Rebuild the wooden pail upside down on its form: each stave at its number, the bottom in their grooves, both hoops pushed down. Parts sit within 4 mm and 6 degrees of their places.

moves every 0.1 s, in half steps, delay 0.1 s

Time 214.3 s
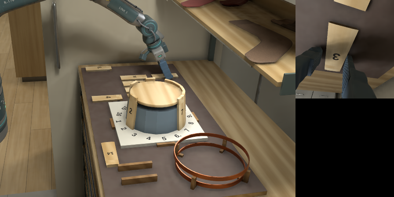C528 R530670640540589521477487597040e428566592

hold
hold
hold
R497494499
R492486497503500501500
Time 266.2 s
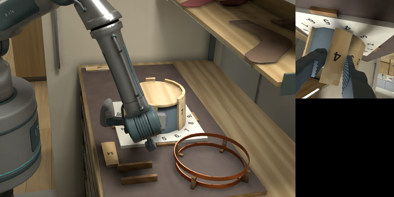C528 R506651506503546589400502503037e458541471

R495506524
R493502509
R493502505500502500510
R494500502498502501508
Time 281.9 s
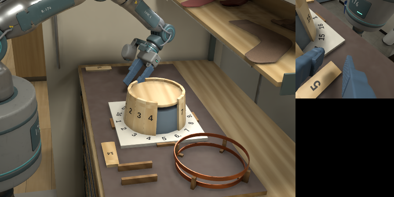C528 R487659584446567449432501573042e459561569

R508504518507538497500
R526504515509538496500
R542504513511538495500
R560506508513536495500
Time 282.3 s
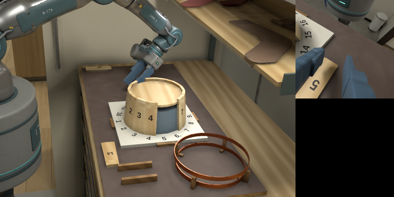C528 R488660588436570468454498589042e463563564

R571508505514532492500
R565510501514526492500
R547510498512518493500
R523504497
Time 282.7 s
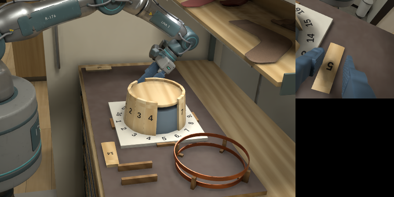C528 R502662589434575489475491596042e469569557

R507500497504502498500
hold
hold
hold
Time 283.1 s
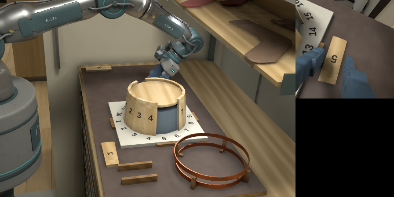C528 R505664589435576494478488597042e471571555

R500496480490500496464
R505498461477500492500
R507498449471500488500
R507500449472500490500
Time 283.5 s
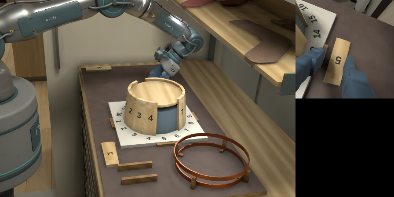C528 R506664586437577489478496597038e470570555

R505508459482500493500
R504520468
R502522480
R501520491
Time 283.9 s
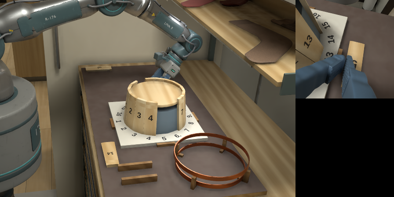C528 R507666578441578479479510597002e471569554

R497512499
R496506502
R497500503
R496498506
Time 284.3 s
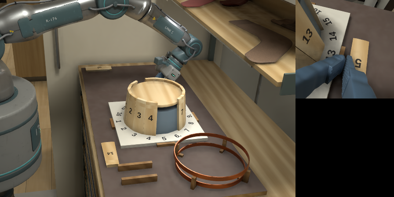C528 R507669577441578479478510597002e471571554

R494496516
R492496523
R493494518
R496492506
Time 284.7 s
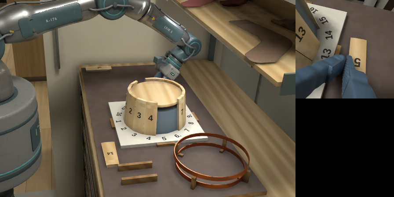C528 R507669580441578479478510597002e471572556

R497484497
R497476499503500501540
R493476518512496504540
R487480540522492506540
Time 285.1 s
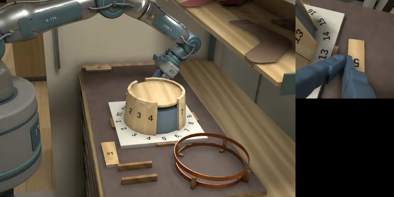C528 R506667581441578479478510597002e470570556

R482482555527490508537
R482484555527490508500
R488488533519494505500
R494494511
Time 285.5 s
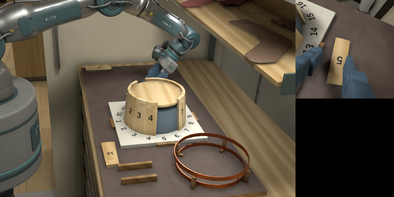C528 R504663591438578488472493596045e469570558

hold
hold
hold
hold
R495512498503494501500
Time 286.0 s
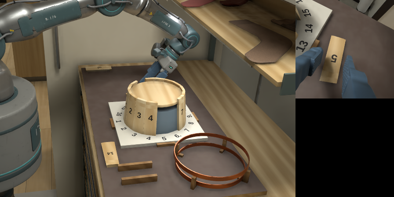C528 R503663593438578490471489595045e469570558

R492526497503486501500
R492532497503488501500
R496524495
R500514494
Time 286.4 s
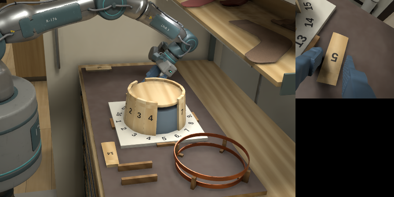C528 R502668593438577487465487593045e469573560

R500508494
hold
R498504496
hold
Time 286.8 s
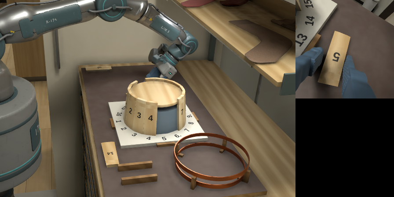C528 R503669592438577487465488593044e469575560

R498504496502500499483
hold
hold
hold
hold
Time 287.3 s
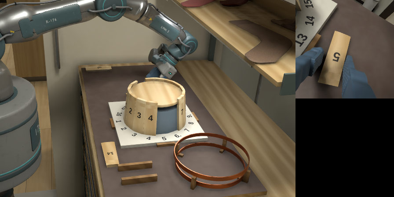C528 R503670592438578487465488593044e469574560

R497502499503500501500
hold
hold
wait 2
R496492500
